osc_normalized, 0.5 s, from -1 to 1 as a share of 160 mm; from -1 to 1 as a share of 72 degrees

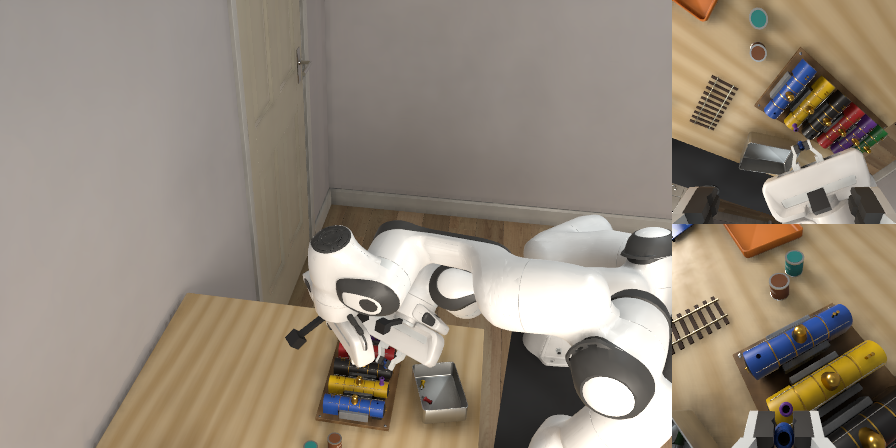R 420 84 109, 30 68 -67, 91 -41 -1, 11. L 475 227 288, 0 -20 -98, 70 -70 14, 80. Camera 169 1212 1248, 25 -79 -56, -96 -30 -2

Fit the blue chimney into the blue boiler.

[-0.047, 0.302, -0.111, -0.001, -0.008, -0.001, 1.00, 0.000, 0.001, 0.000, 0.000, 0.000, 0.000, -1.00]
